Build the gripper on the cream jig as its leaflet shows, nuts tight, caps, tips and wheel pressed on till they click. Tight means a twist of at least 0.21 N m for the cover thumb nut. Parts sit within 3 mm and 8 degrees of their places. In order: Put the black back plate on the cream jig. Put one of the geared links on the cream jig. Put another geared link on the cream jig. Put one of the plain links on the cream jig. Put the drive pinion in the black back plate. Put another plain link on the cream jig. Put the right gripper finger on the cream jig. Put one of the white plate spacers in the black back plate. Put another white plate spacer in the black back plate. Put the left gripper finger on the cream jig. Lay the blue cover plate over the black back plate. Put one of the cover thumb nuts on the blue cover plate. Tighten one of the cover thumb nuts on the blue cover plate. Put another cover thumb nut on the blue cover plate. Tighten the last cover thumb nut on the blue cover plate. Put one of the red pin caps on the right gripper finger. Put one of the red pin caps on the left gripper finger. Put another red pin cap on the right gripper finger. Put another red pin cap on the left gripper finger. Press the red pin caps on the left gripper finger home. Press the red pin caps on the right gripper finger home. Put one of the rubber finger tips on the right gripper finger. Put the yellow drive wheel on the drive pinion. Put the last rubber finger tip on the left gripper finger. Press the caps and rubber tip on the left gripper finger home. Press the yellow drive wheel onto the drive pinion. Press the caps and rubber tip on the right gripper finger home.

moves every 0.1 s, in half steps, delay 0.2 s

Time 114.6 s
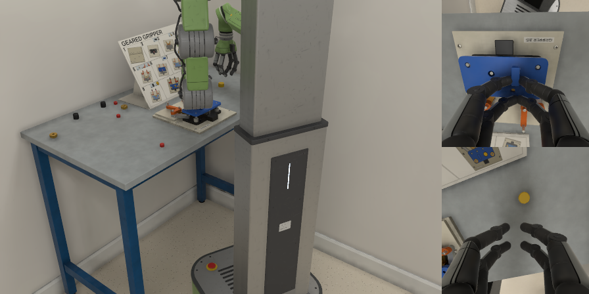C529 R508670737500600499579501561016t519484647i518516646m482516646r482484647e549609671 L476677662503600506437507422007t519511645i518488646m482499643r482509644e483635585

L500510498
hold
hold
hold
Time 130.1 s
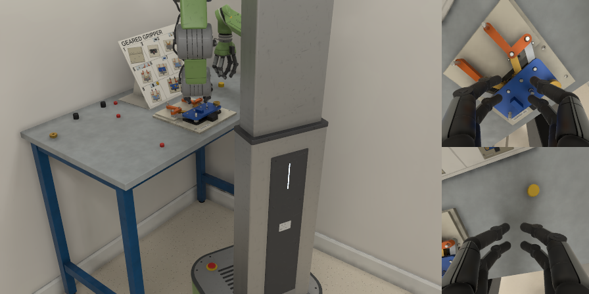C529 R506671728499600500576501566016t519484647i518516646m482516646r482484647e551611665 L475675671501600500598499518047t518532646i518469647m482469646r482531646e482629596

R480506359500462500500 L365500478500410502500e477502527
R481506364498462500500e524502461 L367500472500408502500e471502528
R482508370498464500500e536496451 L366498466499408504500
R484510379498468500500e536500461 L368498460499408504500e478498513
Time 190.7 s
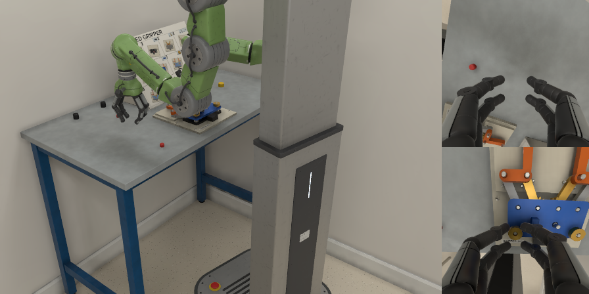C529 R478675649499600500549500587017t518484647i518517647m482517647r482484646e553611629 L423671619500600501403500526036t518526646i518474647m482473647r482527647e479634573

R502498500500436500500
R502500499500474500500
hold
hold
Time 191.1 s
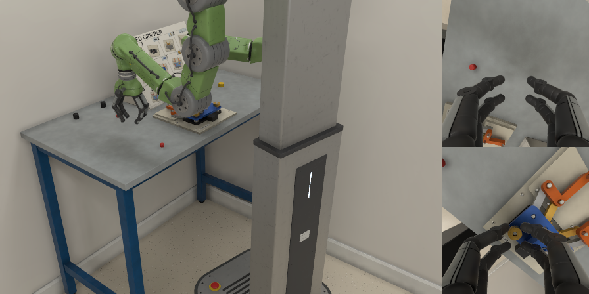C529 R478675649499600500482500598017t518484647i518517647m482517647r482484646e553609629 L423671619500600501403500526036t518526646i518474647m482473647r482527647e479634573

R502508500t500503500i500497500m500497500r500502500
R500518500500502498500t500505500i500495500m500495500r500504500
R500518500t500505500i500495500m500495500r500504500
R502510499t500505500i500495500m500495500r500504500
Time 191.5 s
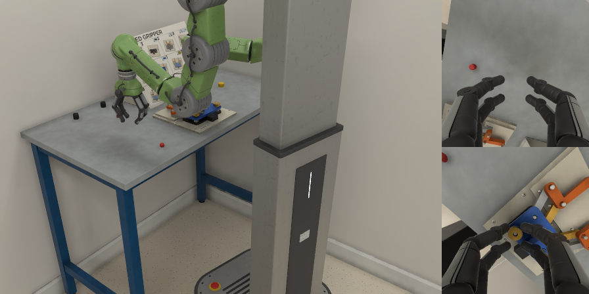C529 R478676649499600500480500598016t518484647i518516647m482516647r482484646e553609630 L423671619500600501403500526036t518526646i518474647m482473647r482527647e479634573

R502504499t500505500i500495500m500495500r500504500
R504502499500506500500t500505500i500495500m500501500r500499500
R502500499500540500500t500505500i500494500m500501500r500499500
R502500500500578500500t500505498i500492497m500491497r500508497
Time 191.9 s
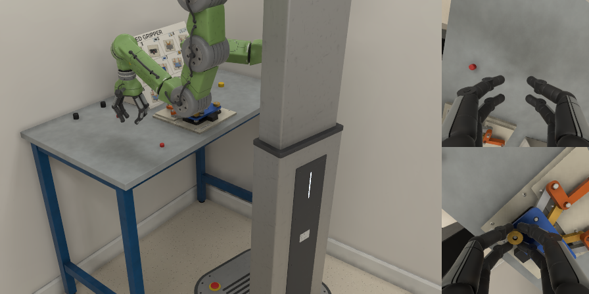C529 R478679649500600500480500598003t518491647i518510647m482510647r482488647e552610630 L423671619500600501403500526036t518526646i518474647m482473647r482527647e479634573

R502502500500604500500t500515491i500477487m500474487r500525488
R504500501501614502500t500525484i500466476m500463477r500536478
R502498499501618502500t500526483i500464474m500463474r500535476
R500498500502618500500i500465475m500469478r500531479
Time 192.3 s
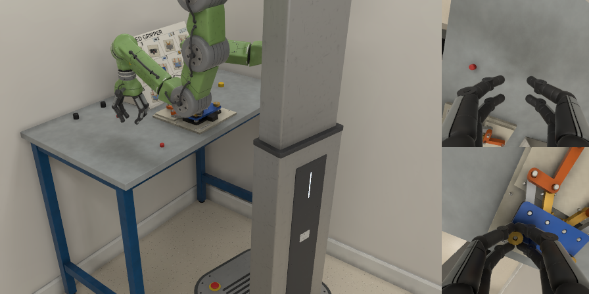C529 R478679649501600500526500596000t519494646i518505646m482507646r482492645e552612630 L423671619500600501403500526036t518526646i518474647m482473647r482527647e479634573

R500496500500620500500t499523485
R500496500500620500500
R500498500500620502500r500532478
R500498500502618500500e500508500
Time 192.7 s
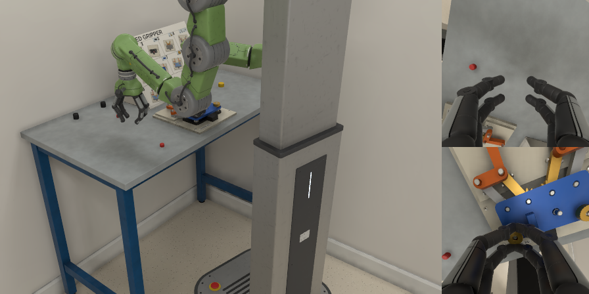C529 R478679649500600500590500544000t520498644i518503645m482501643r482496644e553615630 L423671619500600501403500526036t518526646i518474647m482473647r482527647e479634573

R500498500502618500500r500532477
R500498500500618500500
R502498500500618502500
R502498500500618500500
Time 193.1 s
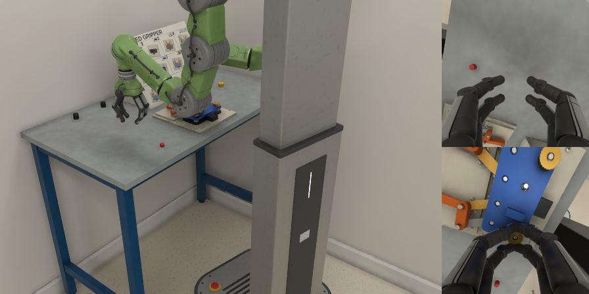C529 R478679649500600501592500462000t520498644i518504646m482501643r482495645e553618629 L423671619500600501403500526036t518526646i518474647m482473647r482527647e479634573

R502498500500620500500i500465474
R502498500500620500500
R502498500500618500500
R502498500500618500500
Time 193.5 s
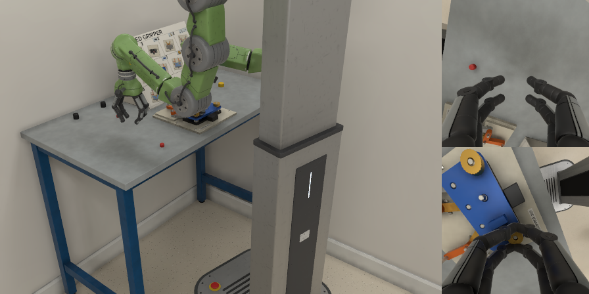C529 R478679649500600500532500405000t520499644i518505646m482501643r482496644e553621630 L423671619500600501403500526036t518526646i518474647m482473647r482527647e479634573

R502498500500618502500
R502498500501618502500
R502498500500620500500
R500498498500620500500
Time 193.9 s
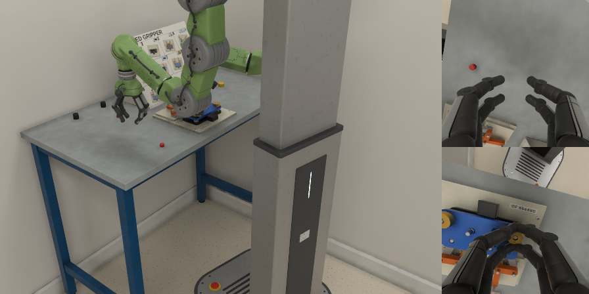C529 R478679649500600500451500413000t520499643i518506646m482501643r482495645e552623630 L423671619500600501403500526036t518526646i518474647m482473647r482527647e479634573

R500498498500620500500t498519488
R500498498500618500500
R502498500500618502500i500463473r500533477
R502498499501618502500
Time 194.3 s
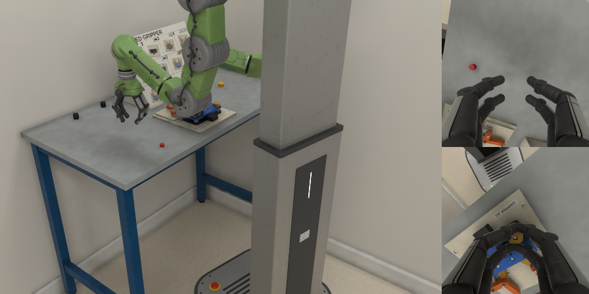C529 R478679649500600500402500480000t520501643i518506647m482501643r482495645e552626630 L423671619500600501403500526036t518526646i518474647m482473647r482527647e479634573

R500498498500612500500
R500498500500598500500i500462472r500534476
R500498500500562500500
Ri500461471
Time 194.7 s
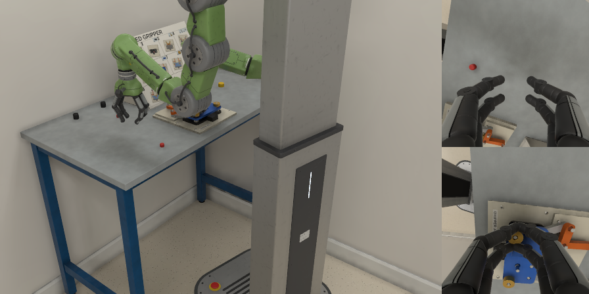C529 R478679649500600500419500558000t520501643i518508648m482501643r482494646e552628630 L423671619500600501403500526036t518526646i518474647m482473647r482527647e479634573

hold
hold
Rt499516490i500465475m500474482r500531479
R500496498t499504497i500480487m500489493r500517490
Rt499489503i500501497m500508502r500498499
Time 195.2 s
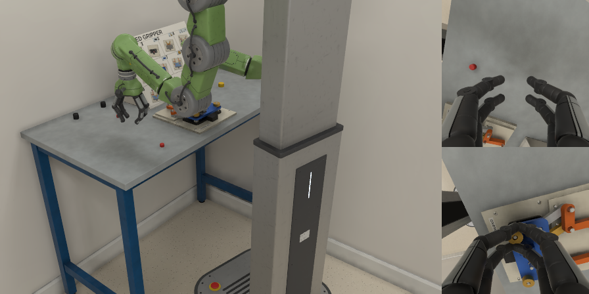C529 R478679649500600500438500578000t520500643i518508648m482501643r482493646e552629630 L423671619500600501403500526036t518526646i518474647m482473647r482527647e479634573

R500494498t499484504i500508499m500516504r500492500
R502486499t499484504i500512501e500490500 Le500502500
R502480499500494500500t499489502i500511502m500513503r500493501
R502482499500460500500t499497500i500505500m500506500
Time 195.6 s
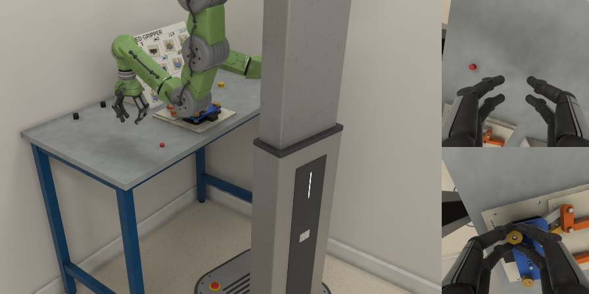C529 R478679649500600500438500578007t519488646i518511646m482510646r482488646e552629630 L423671619500600500403500526036t518526646i518474647m482473647r482527647e479634573

R502486499500422500500i500501500m500501500r500499500
R504494499500396500500t500502500i500499500
R502498500500386500500
R502500500500382500500
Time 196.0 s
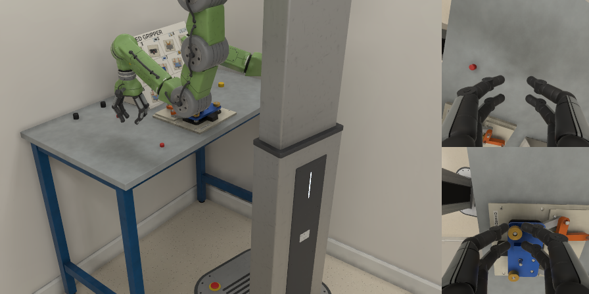C529 R478675649500600500414500551019t518482647i518518646m482518647r482483647e552626630 L423671619500600501403500526036t518526646i518474647m482473647r482527647e479634573

R502498499500382500500
R502498499500382498500e500482500 Le500502500
R502500499500382498500
R502500500500382500500
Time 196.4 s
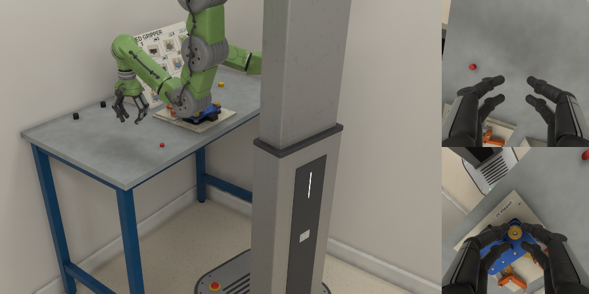C529 R478675649500600500405500470017t519484647i518517647m482517647r482483647e552624630 L423671619500600501403500526036t518526646i518474647m482473647r482527647e479634573

R502500500500382500500
R502498500500382500500
R502498499500380500500
R502498499500382500500
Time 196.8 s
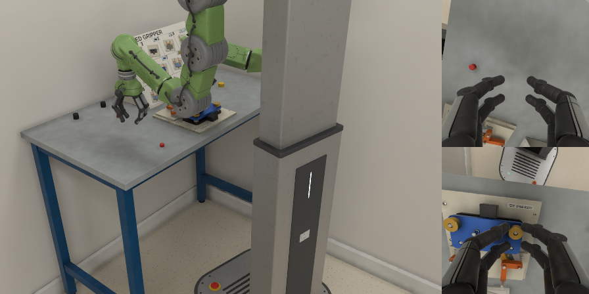C529 R478676649500600501459501409017t519484647i518517647m482517647r482483647e552621630 L423671619500600501403500526036t518526646i518474647m482473647r482527647e479634573

R502500499500382500500
R502498499500382500500e500480500 Le500502500
R502498499500380500500
R502498499500382500500
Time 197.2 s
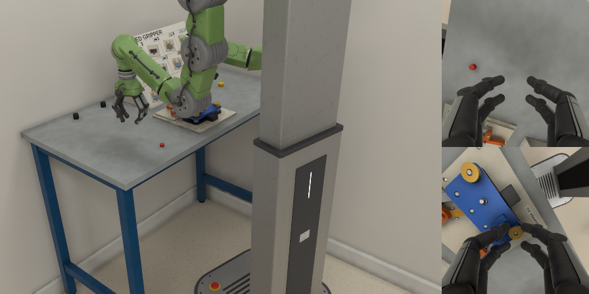C529 R478676649500600500541500409017t519484647i518517647m482517647r482483647e552619630 L423671619500600501403500526036t518526646i518474647m482473647r482527647e479634573

R502500500500382500500
R502500500500382500500
R502498500500382500500
R502498499500380500500
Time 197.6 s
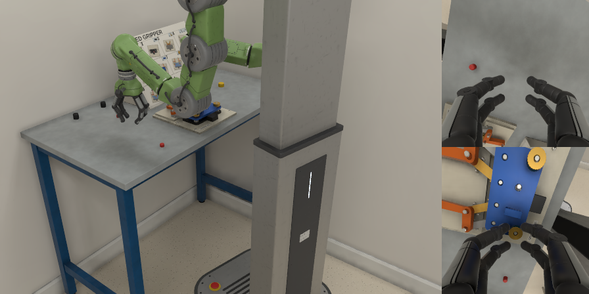C529 R478676649500600500596500470017t519484647i518517647m482517647r482483647e553615630 L423671619500600501403500526036t518526646i518474647m482473647r482527647e479634573

R502498499500380500500
R502500499500380500500
R502500499500382500500e500480500 Le500502500
R502498500500382500500
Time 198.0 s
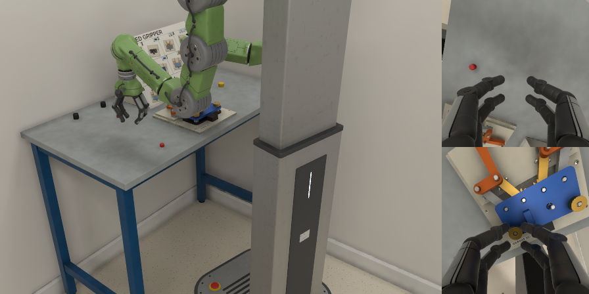C529 R478675649501600500585499552017t519484647i518517647m482517647r482483647e552613630 L423671619500600501403500526036t518526646i518474647m482473647r482527647e479634573

R502498500500384500500
R502500500500388500500
R502500499500402500500
R502498499500438500500
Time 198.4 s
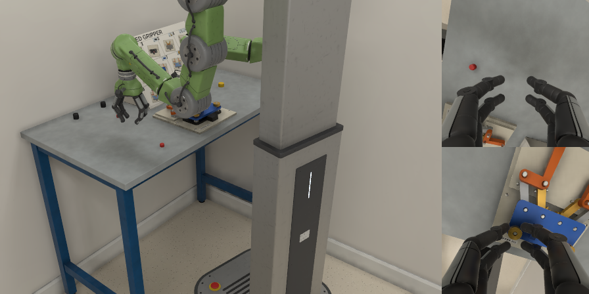C529 R478676649500600501518499598017t519484647i518517647m482517647r482483647e552609630 L423671619500600500403500526036t518526646i518474647m482473647r482527647e479634573

hold
hold
hold
R502512499498500501500t500506500i500495500m500494500r500505500
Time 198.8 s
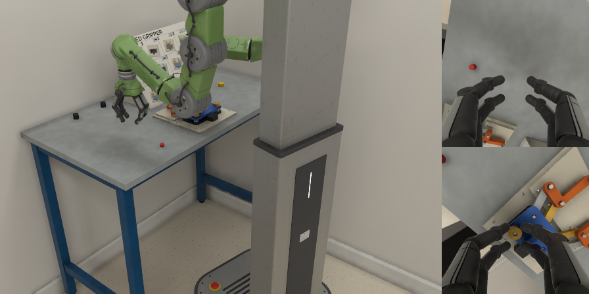C529 R478675649500600501481499598017t519484647i518517647m482517647r482483647e553607630 L423671619500600501403500526036t518526646i518474647m482473647r482527647e479634573

R502522499
R502522500498500500500t500506500i500495500m500494500r500505500
R502512500t500506500i500495500m500494500r500505500
Rt500506500i500495500m500499500r500505500
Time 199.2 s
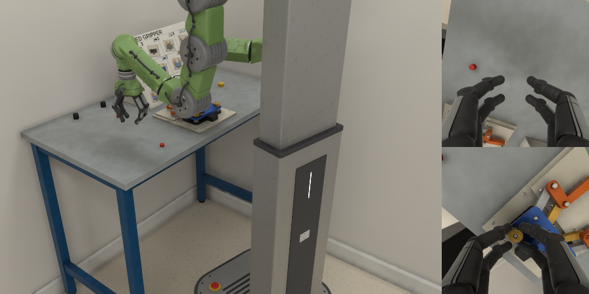C529 R478678649500600500481500598008t519489647i518513647m482512647r482487647e553608630 L423671619500600501403500526036t518526646i518474647m482473647r482527647e479634573

R502502499500506500500i500495500m500501500r500500499
R502502499500540500500i500494500
R504502499500578500500t500510494i500486493m500484493r500516493
R504502499500604500500t500520488i500473483m500470484r500530484
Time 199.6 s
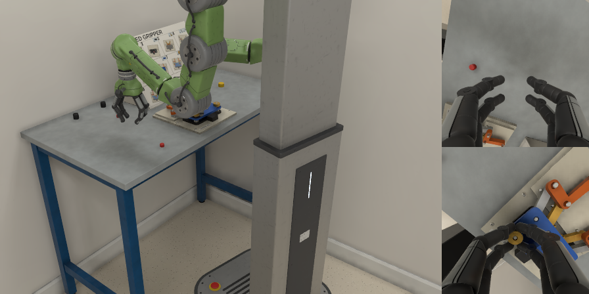C529 R478679649500600500485500599000t519494647i518508647m482510647r482489647e552609630 L423671619500600501403500526036t518526646i518474647m482473647r482527647e479634573

R502500500500616500500t500527482i500465473m500462474r500537475
R500498498500618500500i500467476m500467477r500532478
R500498498500618500500r500530479
R500498500500618500500e500510500
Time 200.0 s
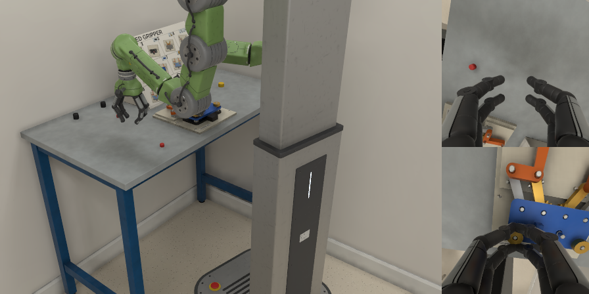C529 R478680649500600499555500583000t520497645i518504645m482503644r482497643e552612630 L423671619500600501403500526036t518526646i518474647m482473647r482527647e479634573

R500498500500620500500t498523485
R500498500502620500500
R500498500500618498500
R502498500500618498500
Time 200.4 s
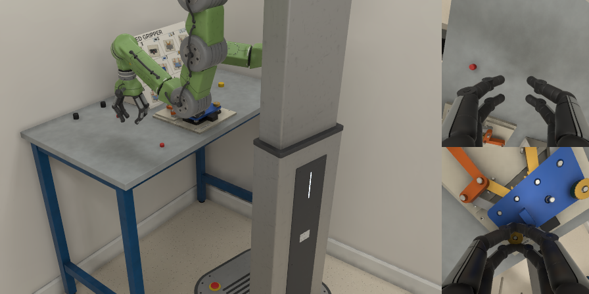C529 R478680649500600499599500513000t520498645i518505645m482503645r482498643e553614630 L423671619500600501403500526036t518526646i518474647m482473647r482527647e479634573

R502498500500620500500
R502498500500620500500
R502498500500618500500
R502498500500618498500i500466476e498508501
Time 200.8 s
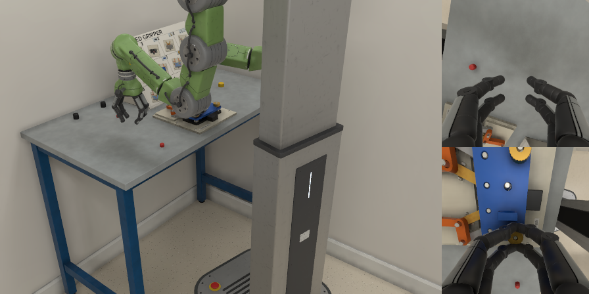C529 R478680649500600499576500435000t520499645i518505645m482503645r482498643e553617630 L423671619500600501403500526036t518526646i518474647m482473647r482527647e479634573

R502498499500618498500
R502498499500618500500
R502498499500618500500i500465475
R502498499500618500500
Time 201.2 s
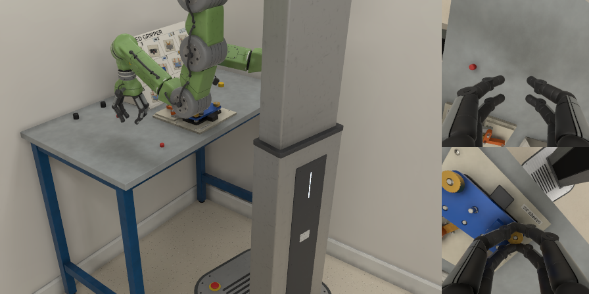C529 R478680649500600500501500400000t520498645i518506646m482503645r482497643e552620630 L423671619500600501403500526036t518526646i518474647m482473647r482527647e479635573

R502498499500618500500
R502498499500618500500t498523485r500531479
R502498499500620500500
R500498498500620500500
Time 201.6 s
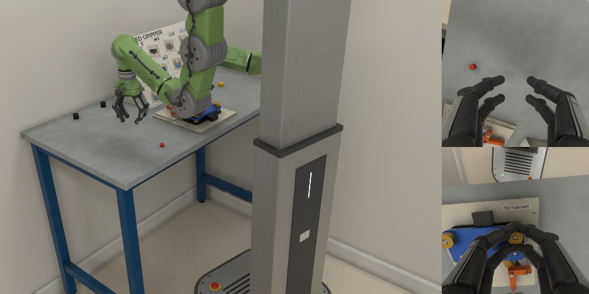C529 R478680649500600500426500432000t520498645i518506646m482503645r482497643e553623630 L423671619500600501403500526036t518526646i518474647m482473647r482527647e479635573

R500498498500618500500e496506501
R500500498498618500500m500467476
R502500499500618500500
R502498499500612500500
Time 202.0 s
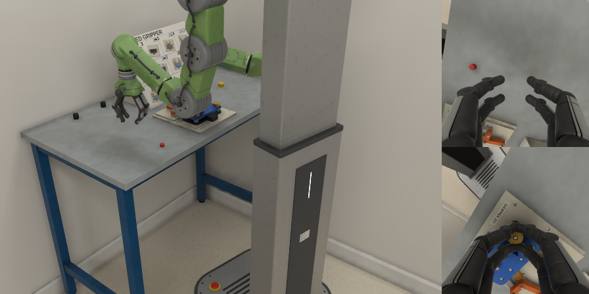C529 R478680649500600500401500510000t520499645i518506646m482503645r482497644e552625630 L423671619500600501403500526036t518526646i518474647m482473647r482527647e479634573

R500498500500598500500
R500498500500562500500
R500500500500526500500
hold
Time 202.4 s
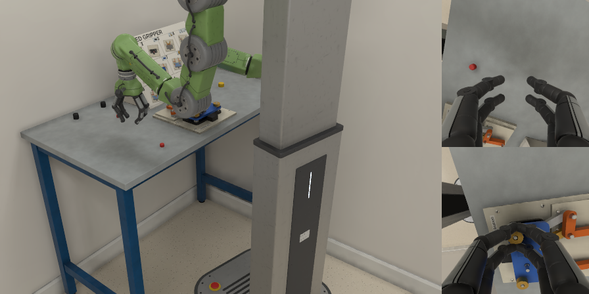C529 R478680649500600500434500575000t520499645i518507646m482503645r482497644e552627630 L423671619500600501403500526036t518526646i518474647m482473647r482527647e479634573

R500498500i500463474
R500498500500498500500m500467476
Rt498515490i500473482m500476484r500522486
R500496500t499497499i500493495m500496496r500503498
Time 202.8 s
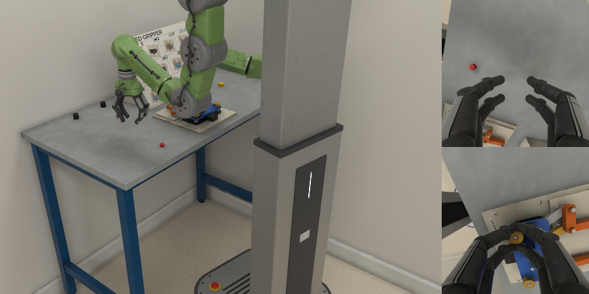C529 R478680649500600499438500578000t520500644i518506646m482504645r482497644e552627630 L423671619500600501403500526036t518526646i518474647m482473647r482527647e479634573

Rt499486502i500508500m500511501r500488502
R500494498t499485502i500511501m500514502r500486503
R502486499t498486502i500513502m500515503r500486503
R502482499500492500500t499493501m500510502r500489503
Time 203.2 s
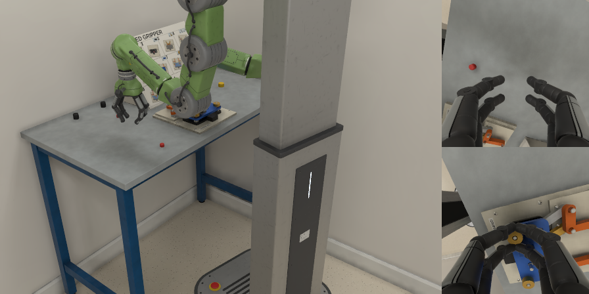C529 R478680649500600500438501578001t520491645i518508645m482507644r482493644e552627630 L423671619500600500403500526036t518526646i518474647m482473647r482527647e479634573

R502480499500460500500t500499501i500502501m500503501r500496501
R502484499500422500500m500499500r500501500
R502492499500396500500t500502500
R502498500500384500500e502482500 Le500502502
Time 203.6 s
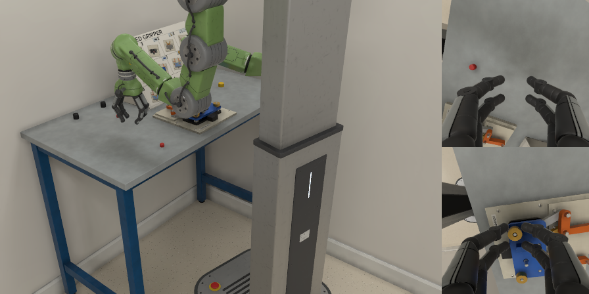C529 R478676649500600500424500565020t519482647i518518647m482518647r482481647e552626630 L423671619500600501403500526036t518526646i518474647m482473647r482527647e479634573

R502498500500380502500
R502498499500382502500
R502498499500382500500
R502500499500380500500
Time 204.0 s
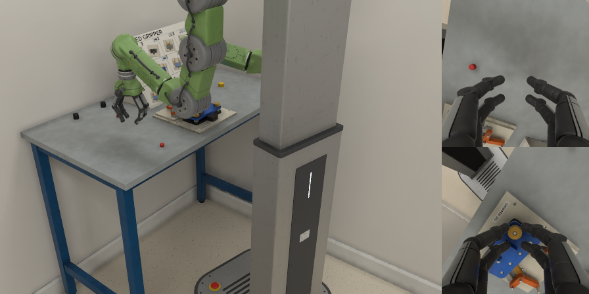C529 R478675649500600499401500489018t518483647i518517647m482517647r482483647e552623630 L423671619500600501403500526036t518526646i518474647m482473647r482527647e479635573

R502500500500380500500
R502500500500380502500
R502498500500380502500
R502500499502380500500e502482499
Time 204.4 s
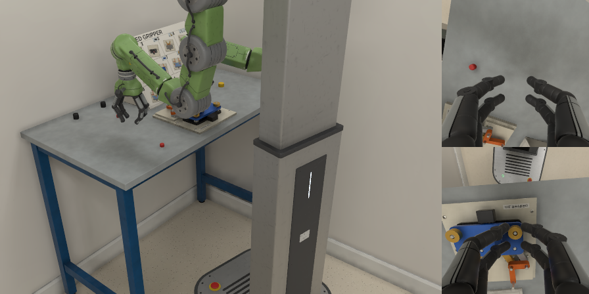C529 R478676649500600499443499418018t518483647i518517647m482517647r482483647e552621630 L423671619500600501403500526036t518526646i518474647m482473647r482527647e479635573

R502498499502382500500
R502498499500380502500
R502498500500380502500
R502498499500380500500
